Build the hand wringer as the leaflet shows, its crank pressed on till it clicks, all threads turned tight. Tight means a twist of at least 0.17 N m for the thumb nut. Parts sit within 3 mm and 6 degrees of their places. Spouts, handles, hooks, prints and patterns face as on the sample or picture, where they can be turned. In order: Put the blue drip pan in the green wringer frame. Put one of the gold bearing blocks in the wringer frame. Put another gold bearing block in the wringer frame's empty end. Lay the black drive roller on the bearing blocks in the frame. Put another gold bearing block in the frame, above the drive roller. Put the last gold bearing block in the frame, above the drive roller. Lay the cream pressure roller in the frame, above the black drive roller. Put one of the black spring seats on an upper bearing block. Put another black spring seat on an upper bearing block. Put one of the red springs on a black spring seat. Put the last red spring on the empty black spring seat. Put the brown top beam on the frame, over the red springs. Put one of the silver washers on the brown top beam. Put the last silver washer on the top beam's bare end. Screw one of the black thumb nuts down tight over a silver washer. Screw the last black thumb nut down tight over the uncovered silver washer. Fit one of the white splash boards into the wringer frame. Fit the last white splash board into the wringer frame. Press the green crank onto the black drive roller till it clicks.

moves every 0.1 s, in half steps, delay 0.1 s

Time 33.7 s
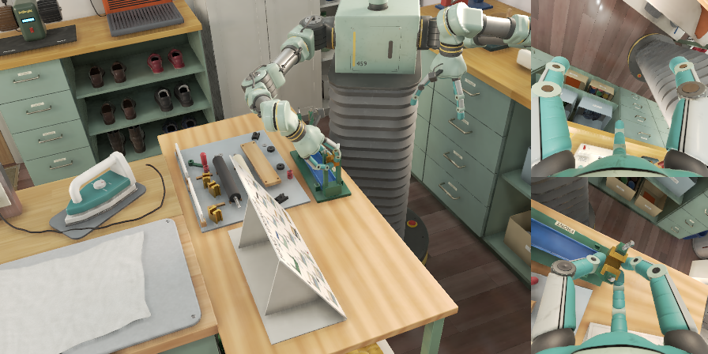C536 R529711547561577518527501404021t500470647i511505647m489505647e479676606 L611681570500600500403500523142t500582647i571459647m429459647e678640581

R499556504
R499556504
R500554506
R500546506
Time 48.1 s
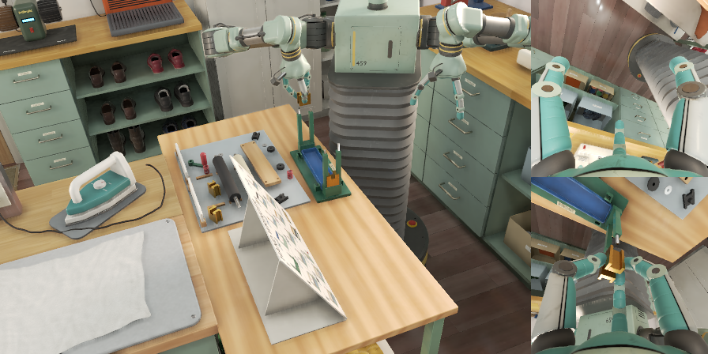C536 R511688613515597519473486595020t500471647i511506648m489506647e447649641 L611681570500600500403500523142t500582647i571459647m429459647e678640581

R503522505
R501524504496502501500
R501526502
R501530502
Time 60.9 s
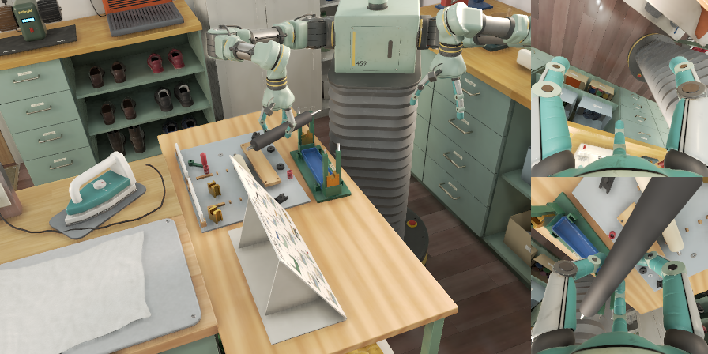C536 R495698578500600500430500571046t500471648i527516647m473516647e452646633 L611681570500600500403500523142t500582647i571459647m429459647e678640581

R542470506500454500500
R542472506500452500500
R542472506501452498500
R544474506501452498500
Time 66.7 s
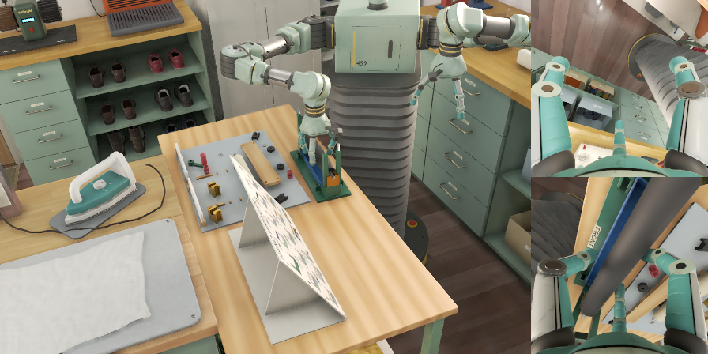C536 R520725580500600500403500476068t500457647i536521647m464521647e462658619 L611681570500600500403500523142t500582647i571459647m429459647e678640581

Rm500500499
Ri500500499
hold
hold
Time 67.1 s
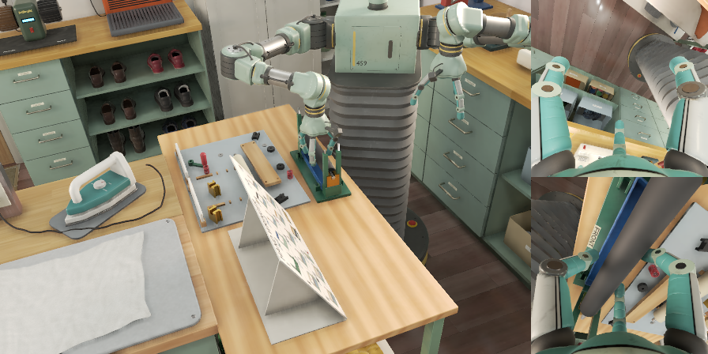C536 R520725580500600500403500476067t500458647i536521647m464521647e462658619 L611681570500600500403500523142t500582647i571459647m429459647e678640581

R501478502t500506500i495497500m504497500
R499460502t500513500i490494500m510494500
R499442502500508500500i490494500m510494500
R495440503500520500500t500509497i489494497m511494497
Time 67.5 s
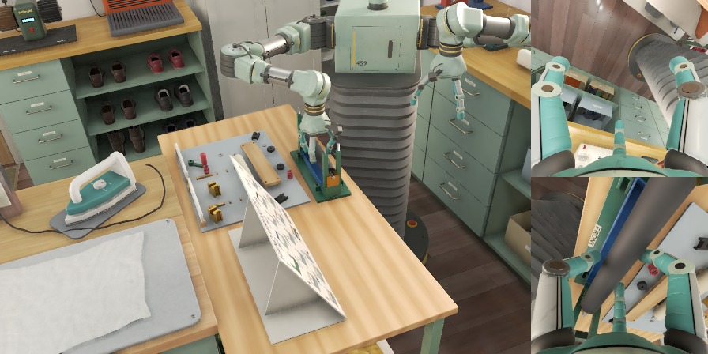C536 R520721580500600500403500476053t500467647i530517647m470518647e462655619 L611681570500600500403500523142t500582647i571459647m429459647e678640581

R485446500501532498500t500520492i476486489m525486489
R474454497501540498500t500526488i469482482m531482482
R464468494501546498500t500495502i505503503m495503503
R457478492500548500500t500485507
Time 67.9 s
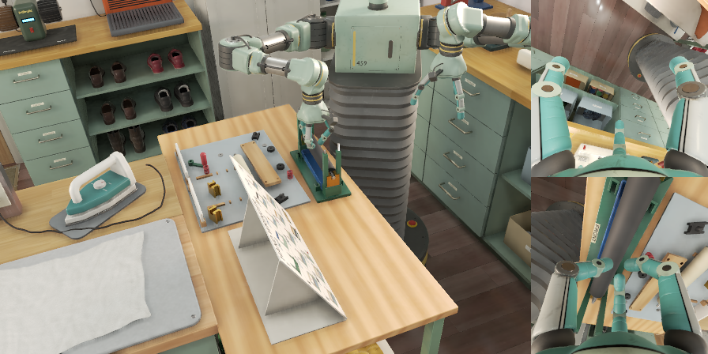C536 R517713579500600500400500495000t500490638i506502636m494503636e460651622 L612681570500600500403500523142t500582647i571459647m429459647e678640581

R453486491500548500500t500483507
R451492490500546500500
R450496492500546500500t500499500
R450500492500546500500
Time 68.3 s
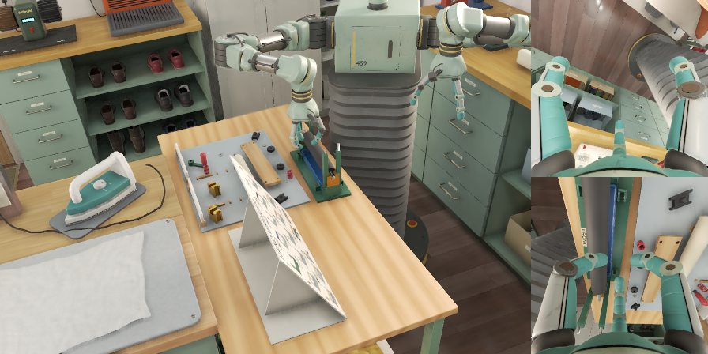C536 R509711577501600500403501523040t500472647i524514646m476514646e456651626 L611681570500600500403500523142t500582647i571459647m429459647e678640581

R450502492500548500500t500499500
R453504491500548500500t500499500
R452506493502548501500
R453506491502546501500
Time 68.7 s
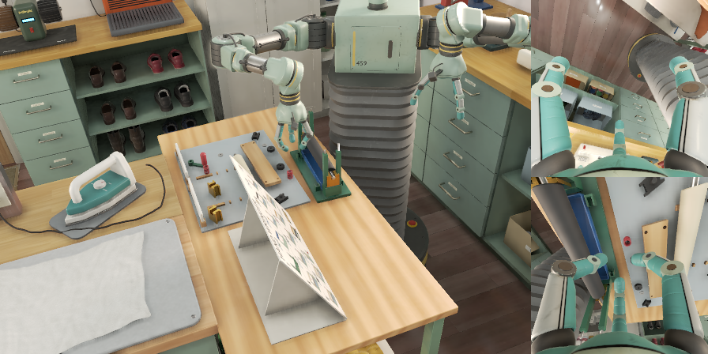C536 R500711576501600500413501550042t500471647i525514646m475514646e453653630 L611681570500600500403500523142t500582647i571459647m429459647e678640581

R450506492502546501500
R452506493500546500500
R452506493500546500500
R452508493500546500500
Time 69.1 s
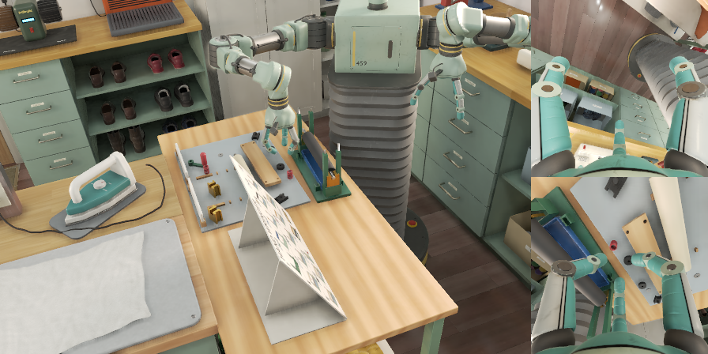C536 R492713574501600501431500572042t500471647i525514646m475514646e451655633 L611681570500600500403500523142t500582647i571459647m429459647e678640581

R453508491500546500500
R453508491502548501500
R453506491502548501500
R453506491502548501500
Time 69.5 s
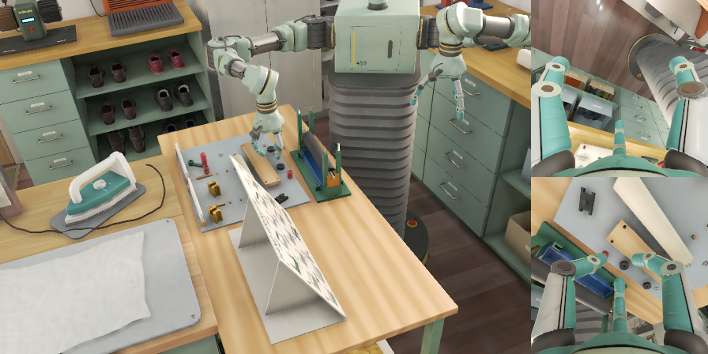C536 R483715572502600501454500589042t500471647i525514646m475514646e450657635 L611681570500600500403500523142t500582647i571459647m429459647e678640581

R453506491500546500500
R452506493500546500500
R452506493500546500500
R452506493502546501500
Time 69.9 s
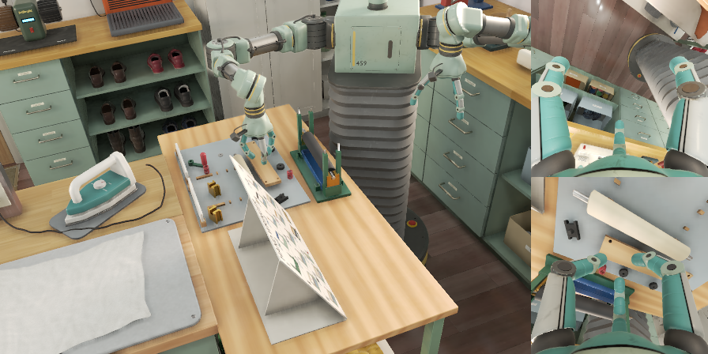C536 R475716570503600501481499598042t500471647i525514646m475514646e449658636 L611681570500600500403500523142t500582647i571459647m429459647e678640581

R453506491502546501500
R453506491502546501500
R453506491502548501500
R452508493502548501500
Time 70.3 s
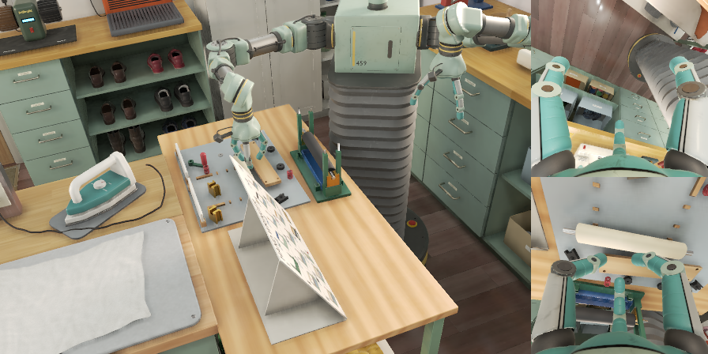C536 R466718568503600502509498600042t500471647i525514646m475514646e449660636 L611681570500600500403500523142t500582647i571459647m429459647e678640581

R452508493502548501500
R455506491501546502500
R455504491501546502500
R455506491501546502500
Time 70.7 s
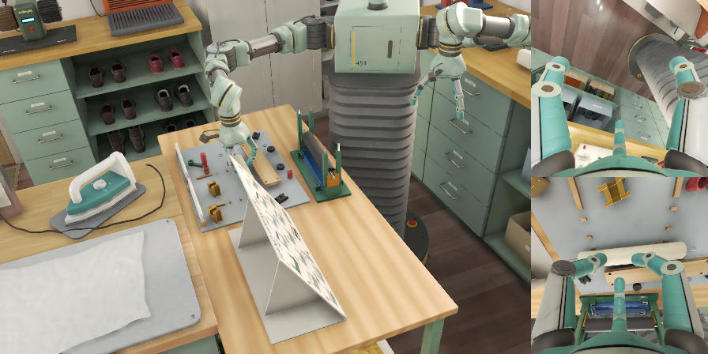C536 R457719566504600502537496593042t500471647i525514646m475514646e449661635 L611681570500600500403500523142t500582647i571459647m429459647e678640581

R453506491502546501500
R453506491502546501500
R453506491502546501500
R455506491502546501500
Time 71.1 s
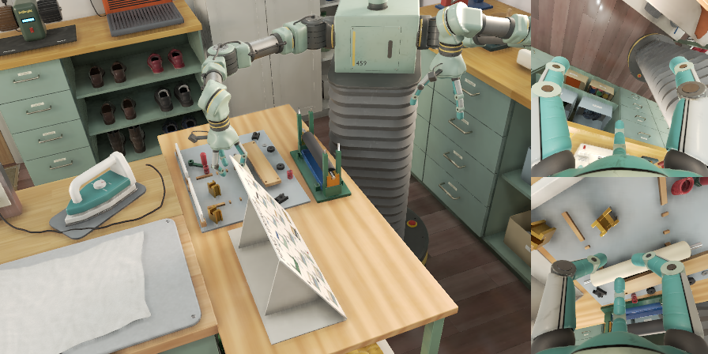C536 R449721564504600503561495579042t500471647i525514646m475514646e450662633 L611681570500600500403500523142t500582647i571459647m429459647e678640581

R460506493501540502500
R468504495501534502500
R478502498501524502500
R484500499500518500500
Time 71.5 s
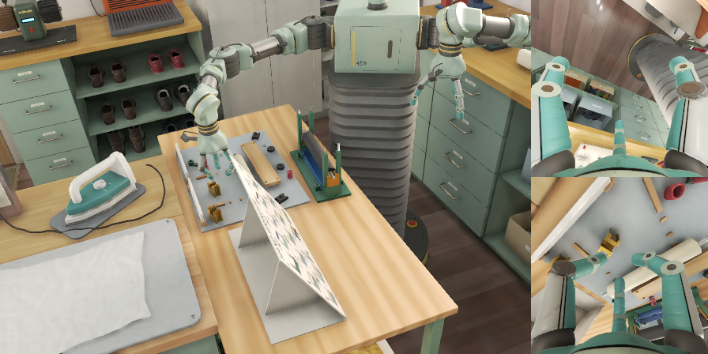C536 R442722563504600503578495562042t500471647i525514646m475514646e452663631 L611681570500600500403500523142t500582647i571459647m429459647e678640581

R491498502500510500500
R496498501500506500500
hold
hold
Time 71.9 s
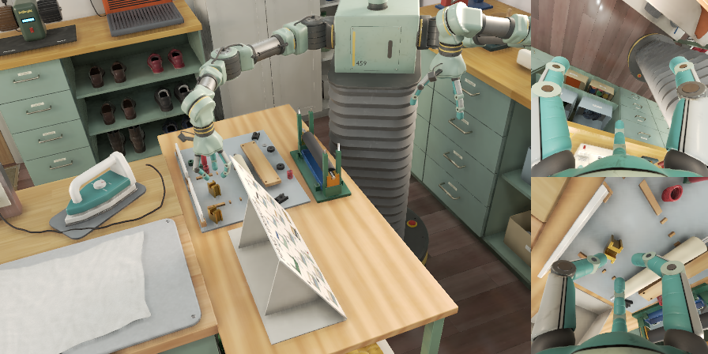C536 R440723562504600503582495557042t500471647i525514646m475514646e453663630 L611681570500600500403500523142t500582647i571459647m429459647e678640581

hold
Rt500490500i493496500m507496500
hold
hold
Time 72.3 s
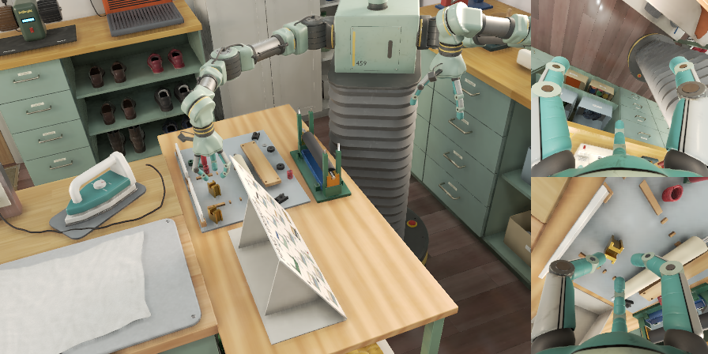C536 R440723562504600503582495557040t500464647i521512647m479512647e453663630 L611681570500600500403500523142t500582647i571459647m429459647e678640581

Rt500497500
hold
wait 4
R503510503
R503524503
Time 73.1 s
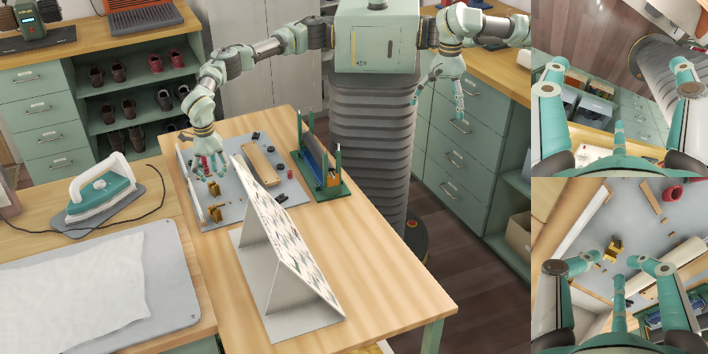C536 R440723562504600503582495557038t500461647i518510646m482510646e453663630 L611681570500600500403500523142t500582647i571459647m429459647e678640581

R503542503498502499500
R503546503
R501544502
R501536502
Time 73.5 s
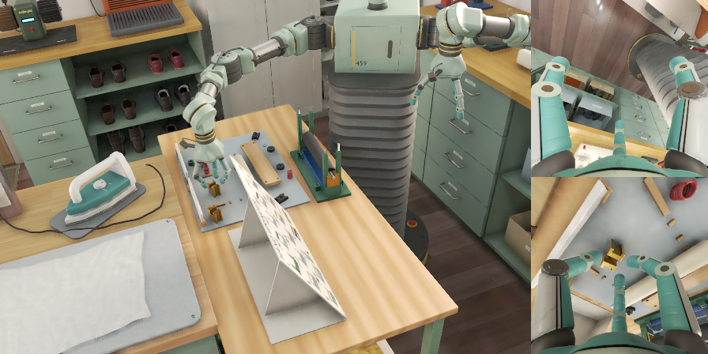C536 R440731562505600502583495556038t500461647i518510646m482510646e453668630 L611681570500600500403500523142t500582647i571459647m429459647e678640581

R501524502
R503514503
R503506503
hold
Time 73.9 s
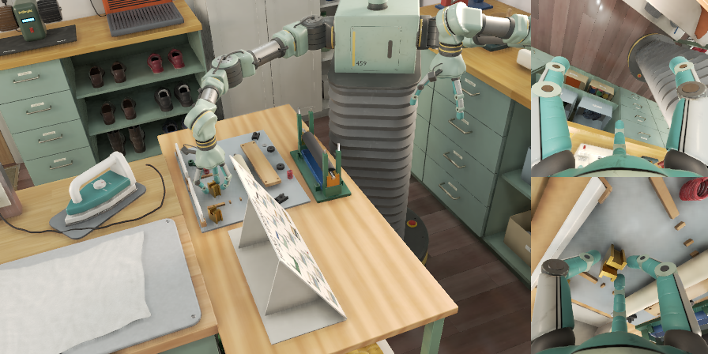C536 R440735562505600502583495556038t500461647i518510646m482510646e453670630 L611681570500600500403500523142t500582647i571459647m429459647e678640581

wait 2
Rt500509500i496498501m504498501
hold
Rt500509500i496498500m504497500
Rt500506500i496498500m504497500
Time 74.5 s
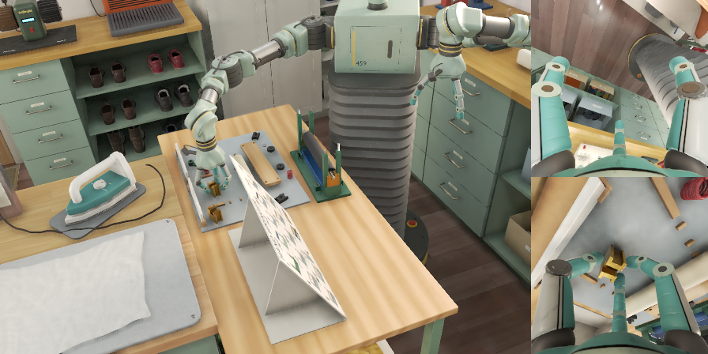C536 R440735562505600502583495556029t500468647i515509647m485509647e453670630 L611681570500600500403500523142t500582647i571459647m429459647e678640581

Rt500508499
Rt500510499m503498499
Rt500511498i497497498m504497498
Rt500511497i496495497m505496497
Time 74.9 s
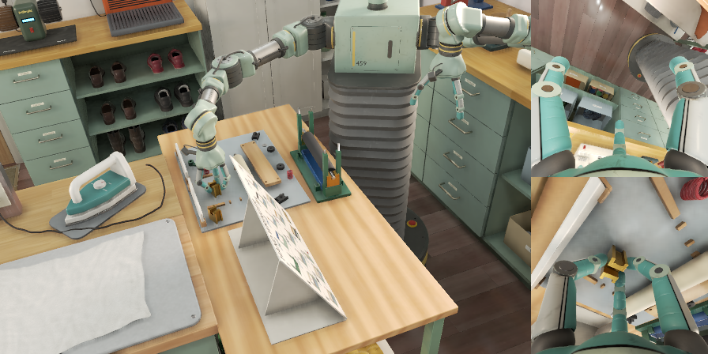C536 R440735562505600502583495556023t500473648i513509648m487509648e453670630 L611681570500600500403500523142t500582647i571459647m429459647e678640581

Rt500510496i495493496m505494496
Rt500508496i494491496m505491496
Rt500506496i494489495m505489495
hold
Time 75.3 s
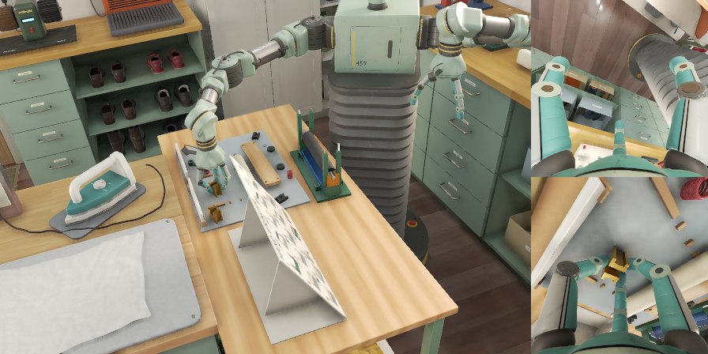C536 R440735562505600502583495556022t500473647i512508647m488508647e453670630 L611681570500600500403500523142t500582647i571459647m429459647e678640581

hold
R501486502
R501474502
R503452503499498502500
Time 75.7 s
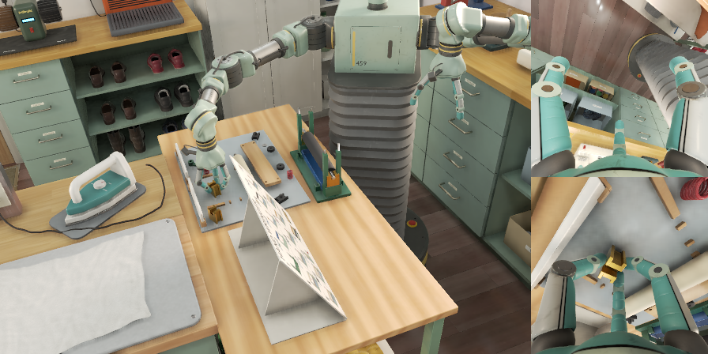C536 R440735562505600502583495556022t500470647i512505646m488505646e453670630 L611681570500600500403500523142t500582647i571459647m429459647e678640581

R510434507499494502500
R533420522499482502500
R557414541500470500500
R579418558500460500500
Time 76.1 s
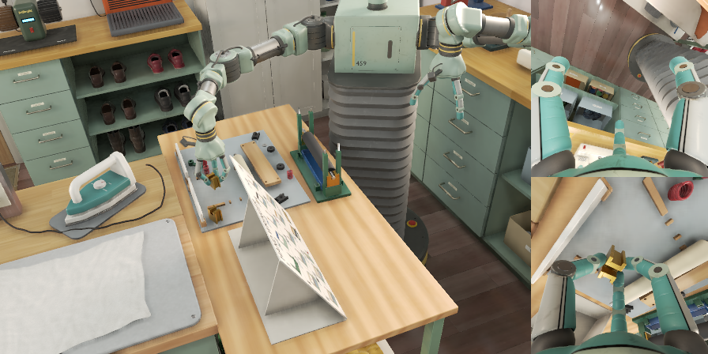C536 R442724564504600502579496561022t500470647i512505646m488505646e450663634 L611681570500600500403500523142t500582647i571459647m429459647e678640581

R592426565500456500500
R597434569500454500500
R599438568500456500500
R599438568501456498500
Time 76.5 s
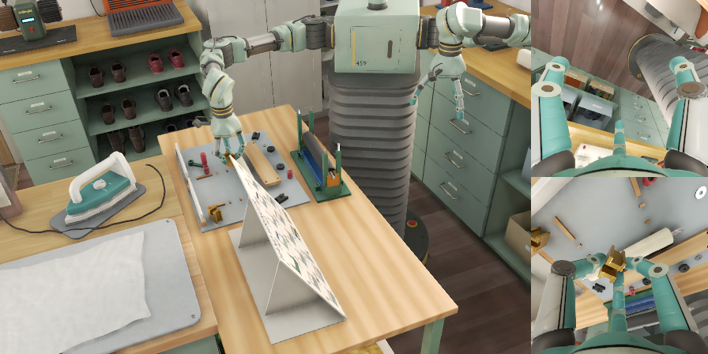C536 R458712575502600503561497579022t500470647i512505646m488505646e445657644 L611681570500600500403500523142t500582647i571459647m429459647e678640581

R599438568501456498500
R599438570501456498500
R599438570502456501500
R599438570502456501500
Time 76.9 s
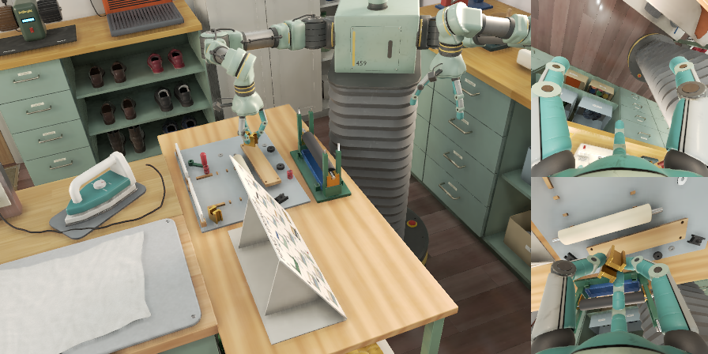C536 R474702586502600503538497592022t500470647i512505646m488505646e444652648 L611681570500600500403500523142t500582647i571459647m429459647e678640581

R599438568502454501500
R599438568501456498500e514472481
R599438568502456499500e516474473
R601442568502456499500e520472466
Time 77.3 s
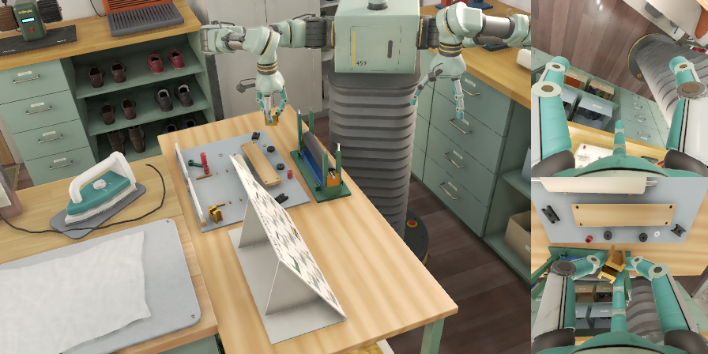C536 R491691598500600504512496599022t500470647i512505646m488505646e445647646 L611681570500600500403500523142t500582647i571459647m429459647e678640581

R599448568502456499500
R590466563501462498500
R575486552501468498500
R552508537502476499500
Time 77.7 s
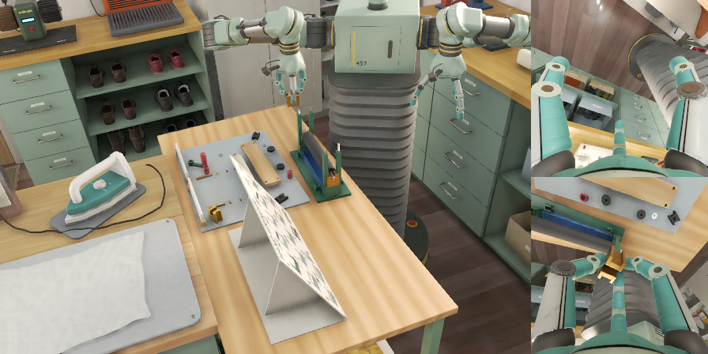C536 R507684609499600504487496599022t500470647i512505646m488505646e449642640 L611681570500600500403500523142t500582647i571459647m429459647e678640581

R533520524502482499500
R516520511501490498500
R507516506501494498500
hold
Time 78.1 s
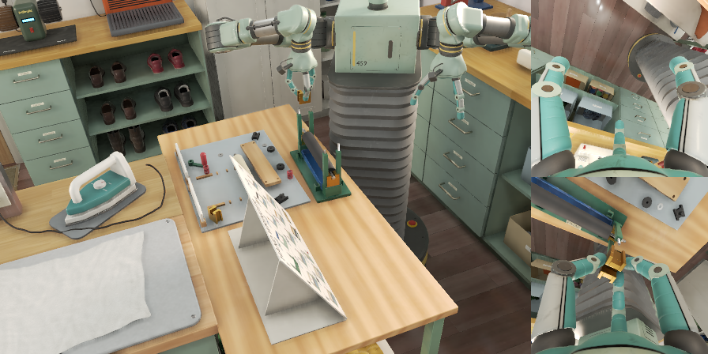C536 R513687613499600505477495597022t500470647i512505646m488505646e451644637 L611681570500600500403500523142t500582647i571459647m429459647e678640581

R501502502500498500500
hold
R501498502
hold
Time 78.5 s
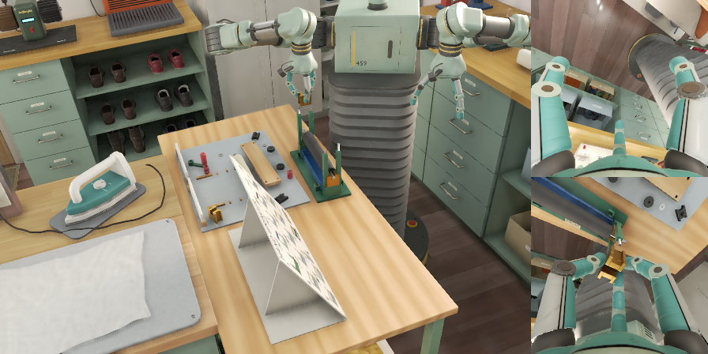C536 R513688613499600505476495597022t500470647i512505646m488505646e451645636 L611681570500600500403500523142t500582647i571459647m429459647e678640581

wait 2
R498504506492498500500
R497512510486496498500
R497520510486498498500
R500522508
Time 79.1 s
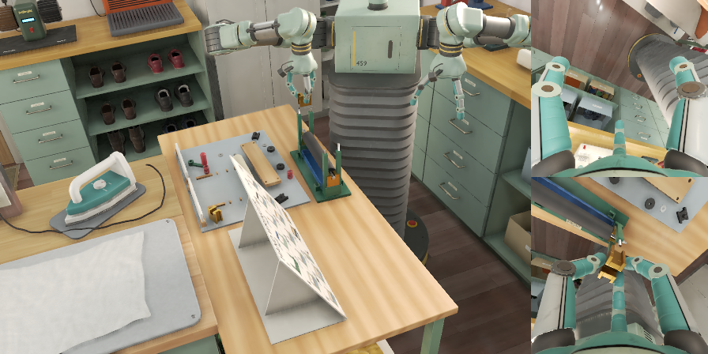C536 R513690613500600500474500597022t500470647i512505646m488505646e449647639 L611681570500600500403500523142t500582647i571459647m429459647e678640581

R501524504498500499500
R501528502
R502538501
R501546502
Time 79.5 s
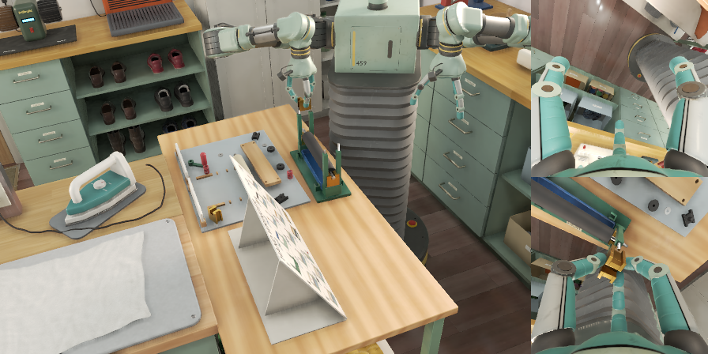C536 R513695614500600498474502597022t500470647i512505646m488505646e448650639 L611681570500600500403500523142t500582647i571459647m429459647e678640581

R501554502
R499556504
R499556502
R501556504
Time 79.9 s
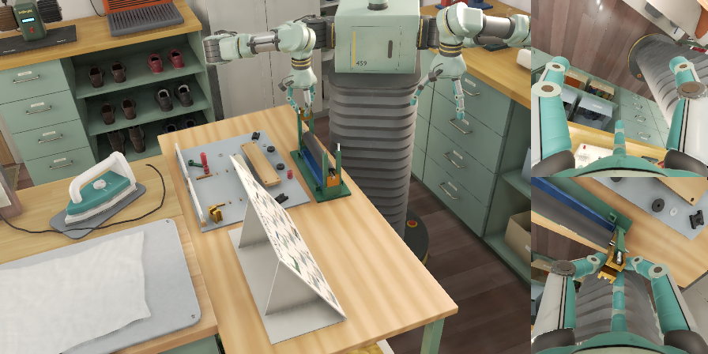C536 R513705614500600499474501597022t500470647i512505646m488505646e448656639 L611681570500600500403500523142t500582647i571459647m429459647e678640581

R501552502
R501548502
R501534502
R501520502
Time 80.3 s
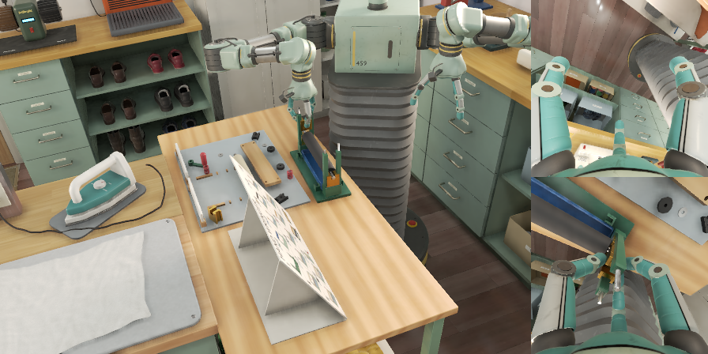C536 R513714614500600499474501597022t500470647i512505646m488505646e447662639 L611681570500600500403500523142t500582647i571459647m429459647e678640581

R501508502
hold
hold
hold
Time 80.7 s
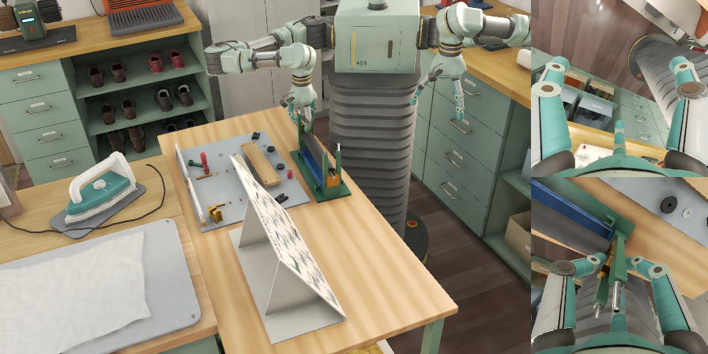C536 R513716614500600498474502597022t500470647i512505646m488505646e447663639 L611681570500600500403500523142t500582647i571459647m429459647e678640581

Rt500491500i504502500m496502500
Rt500492499
Rt500493499
Rt500495500i504503500m495503500
Rt500499500m498502500
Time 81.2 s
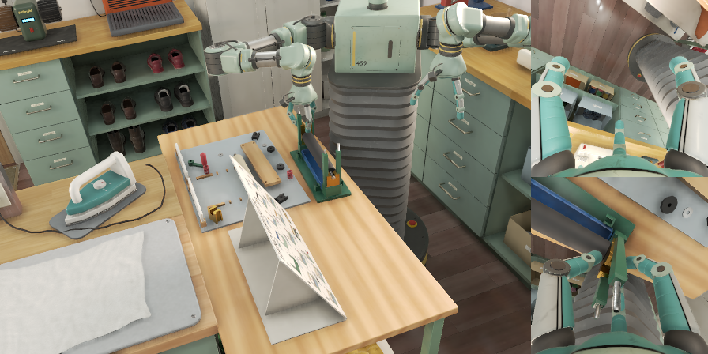C536 R513716614500600498474502597032t500462646i515507646m484507646e447663639 L611681570500600500403500523142t500582647i571459647m429459647e678640581

Rt500502501i501502501m499502501
Rt500503500i500501501m501501501
hold
hold
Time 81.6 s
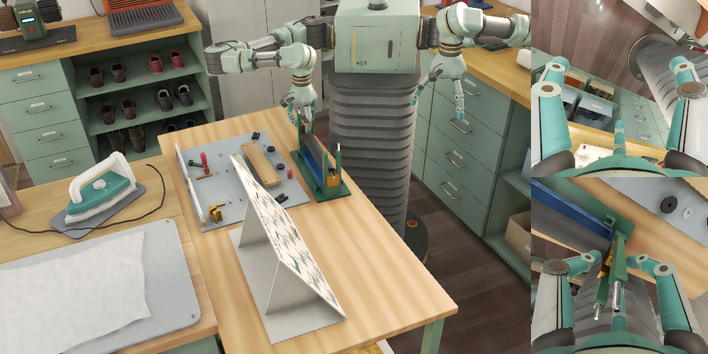C536 R513716614500600498474502597034t500464646i517509647m483509647e447663639 L611681570500600500403500523142t500582647i571459647m429459647e678640581

hold
R501480502
R501458502502500499500
R500430500
R500408500504502499500
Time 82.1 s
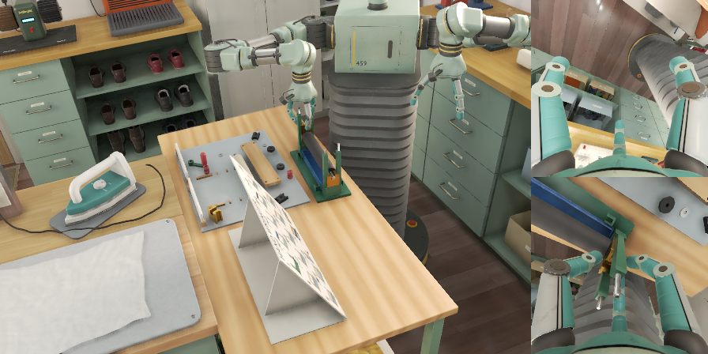C536 R513711614501600499474501597034t500464646i517509647m483509647e447660639 L611681570500600500403500523142t500582647i571459647m429459647e678640581

R497388497499508502500
R491382489496516505500
R470400467492524506500
R450430440492530506500
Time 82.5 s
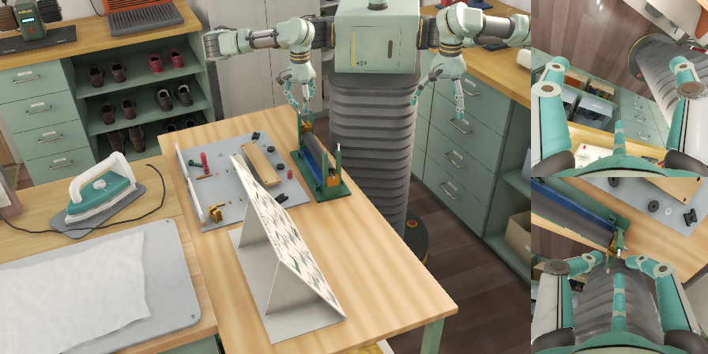C536 R511692611499600498482502598034t500464646i517509647m483509647e448648639 L611681570500600500403500523142t500582647i571459647m429459647e678640581

R431474420492534506500
R424510410492536506500
R420536409492536508500
R420546407490534507500
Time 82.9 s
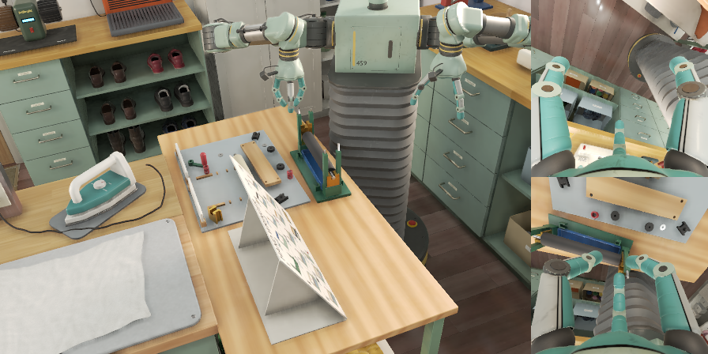C536 R498691596495600494503506600034t500464646i517509647m483509647e447647642 L611681570500600500403500523142t500582647i571459647m429459647e678640581

R422548409490534507500
R424550410490534506500
R424550410490534506500
R424552408488534505500
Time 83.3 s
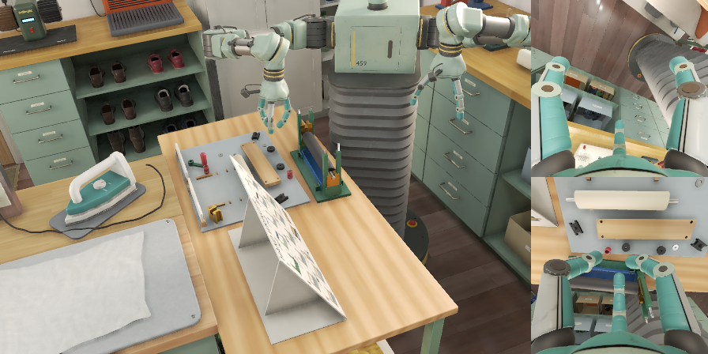C536 R484699580490599491523511597034t500464646i517509647m483509647e447651640 L611681570500600500403500523142t500582647i571459647m429459647e678640581

R424550408488534505500
R424552408486534504500
R424550408486534504500
R424550408486534504500
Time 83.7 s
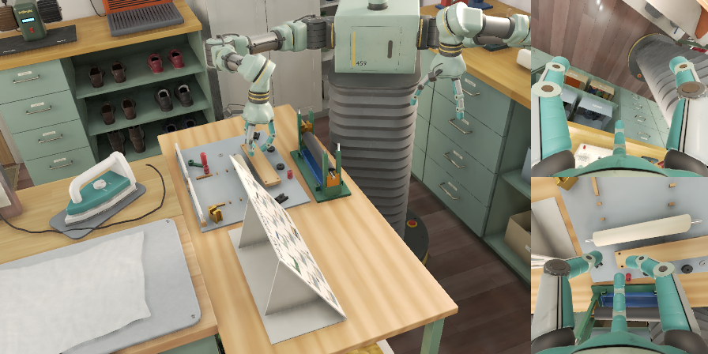C536 R471708563486598487542518589034t500464646i517509647m483509647e450657635 L611681570500600500403500523142t500582647i571459647m429459647e678640581

R424550408487534503500
R424550410487534503500
R426550408487534503500
R428548411486532504500
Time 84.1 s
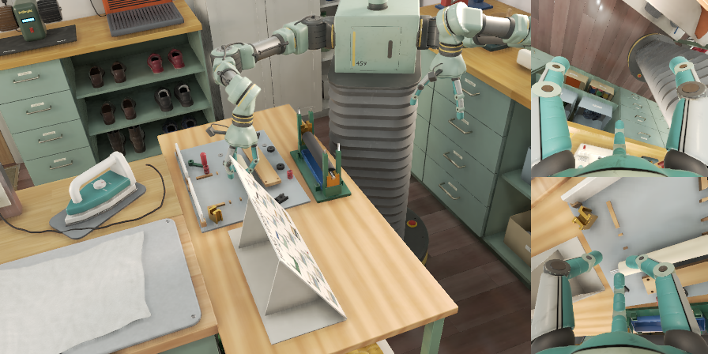C536 R457717547481597484559524577034t500464646i517509647m483509647e455663626 L611681570500600500403500523142t500582647i571459647m429459647e678640581

R437544420487528503500
R448536435487524503500
R464526452489518501500
R474518468493512502500
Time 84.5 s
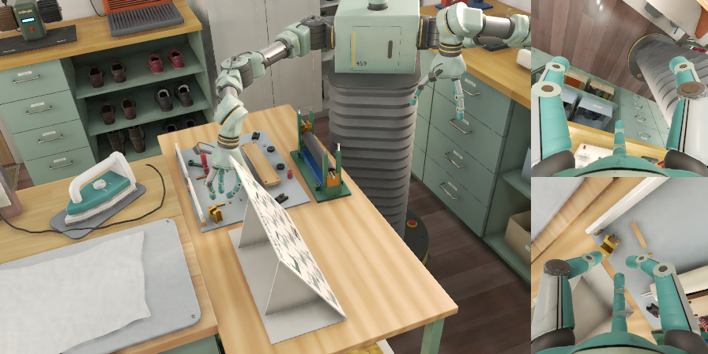C536 R446724534478596481570529565034t500464646i517509647m483509647e464668617 L611681570500600500403500523142t500582647i571459647m429459647e678640581

R485510481496508501500
R492504492
R499500498498502501500
hold
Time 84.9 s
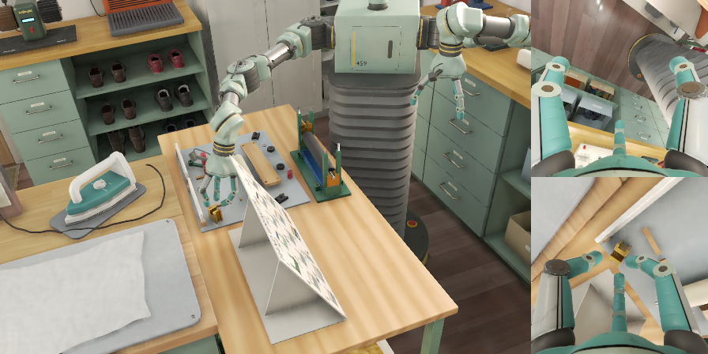C536 R444726531477595480572530562034t500464646i517509647m483509647e467669614 L611681570500600500403500523142t500582647i571459647m429459647e678640581

hold
hold
Rt500499500i501501500m498501500
hold
hold
Rt500499500
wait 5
R501510502
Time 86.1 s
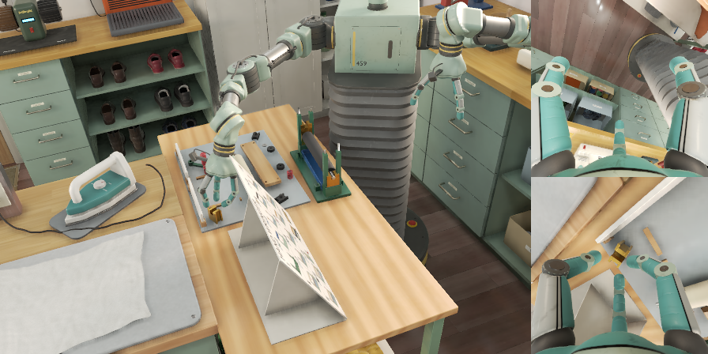C536 R444726531476595480572531562037t500462646i518510647m482510647e467669614 L611681570500600500403500523142t500582647i571459647m429459647e678640581

R503526503
R503544503
R503552503
R501548502
